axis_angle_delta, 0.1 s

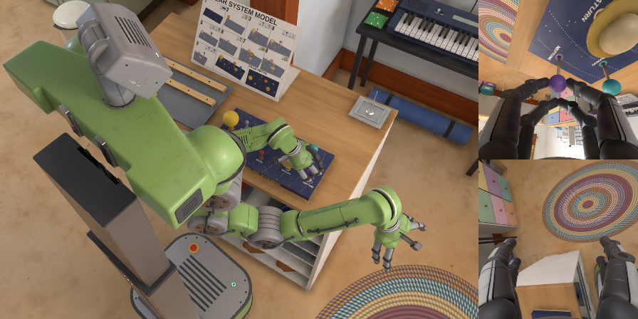R 378 -574 1076, 26 -33 -91, -96 6 -29, 126, tips 18 -74 147, 18 74 147, -18 74 147, -18 -74 147. L 476 -230 961, 35 -40 -85, 72 69 -2, 23, tips 18 18 146, 18 -21 145, -18 -5 145, -18 5 145. Base. Camera -215 -575 2260, 36 37 -85, 67 -74 -3

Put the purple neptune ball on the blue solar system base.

right position: 0.0 0.0 0.0; rotation: -0.78 0.63 0.00 0.1
left position: 0.1 -0.1 -0.2; gripper: 0.8; thumb: 0.0 -2.1 -0.9; index: 0.0 3.0 -1.4; middle: 0.0 2.7 -1.8; ring: 0.0 -2.7 -1.8
base: 0.0 0.0 0.0
